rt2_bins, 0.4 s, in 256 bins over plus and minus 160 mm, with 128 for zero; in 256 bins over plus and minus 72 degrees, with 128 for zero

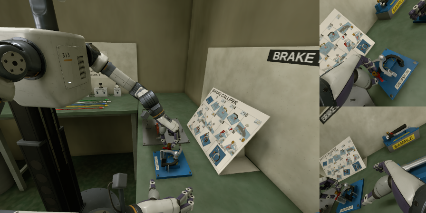R 538 -264 84, 18 91 -36, 98 -20 0, 96, tips 15 -12 123, 21 106 124, 4 106 125, -13 107 122, -28 104 102. L 531 -24 69, -1 -1 -100, -98 18 1, 20, tips 15 -29 125, 24 -64 125, 6 -65 126, -10 -40 66, -21 -39 59. Base. Camera 520 -575 474, -6 93 -37, 100 8 2

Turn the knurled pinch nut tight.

0 128 128 128 128 128 128 0 128 128 128 128 128 128 128 128 128 128 128 128 128 128 128 128 128 128 128 128 181 255 128 120 128 128 136 128 129 136 128 128 128 128 128 128 128 128 128 128
